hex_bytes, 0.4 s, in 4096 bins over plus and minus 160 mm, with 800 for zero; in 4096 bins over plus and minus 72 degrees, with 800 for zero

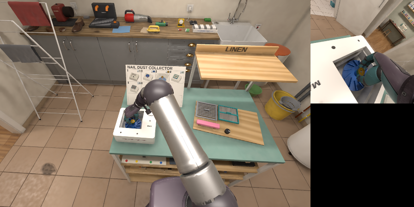R -148 790 512, 0 100 0, -93 0 -37, 20, tips 16 29 124, 24 64 125, 6 64 125, -10 40 61, -21 39 55. Base. Camera 847, 0 76 64, 100 0 0

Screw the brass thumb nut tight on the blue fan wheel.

7F780F7F77F2806CD4F2380B8467E88007DA7F78057E17F780280B7E07F38157DA800800800
